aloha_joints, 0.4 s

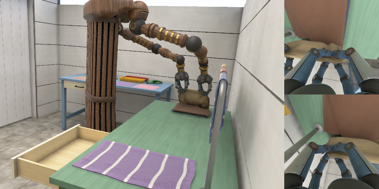R joints 59 79 -109 99 64 -63 -41, 725 -353 962, 25 1 -97, 2 100 1, 12, tips 0 -15 175, 16 -1 175, -2 17 175, -13 0 174. L joints -1 70 -99 90 55 -84 95, 586 -214 962, 25 0 -97, -97 1 -25, 9, tips 0 16 177, 15 2 176, 0 -13 176, -12 -3 175. Torso joints 492. Base. Camera -610 -1829 1343, 43 88 -22, 90 -42 7
[-0.011, 1.220, -1.719, 1.576, 0.959, -1.458, 1.661, 0.05, 0.000, 0.016, 0.177, 0.015, 0.002, 0.176, 0.000, -0.013, 0.176, -0.012, -0.003, 0.175, 1.033, 1.376, -1.907, 1.728, 1.117, -1.093, -0.713, 0.06, 0.000, -0.015, 0.175, 0.016, -0.001, 0.175, -0.002, 0.017, 0.175, -0.013, 0.000, 0.174, 0.492, 0.000, 0.000, 0.000]

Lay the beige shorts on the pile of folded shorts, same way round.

[-0.092, 1.209, -1.745, 1.540, 0.908, -1.500, 1.717, 0.00, 0.000, 0.005, 0.170, -0.002, 0.000, 0.166, 0.000, 0.002, 0.166, 0.002, 0.000, 0.167, 1.133, 1.337, -1.934, 1.772, 1.060, -1.004, -0.742, 0.00, 0.000, -0.007, 0.171, 0.002, 0.000, 0.167, 0.000, 0.003, 0.167, -0.001, 0.000, 0.167, 0.492, 0.000, 0.000, 0.000]
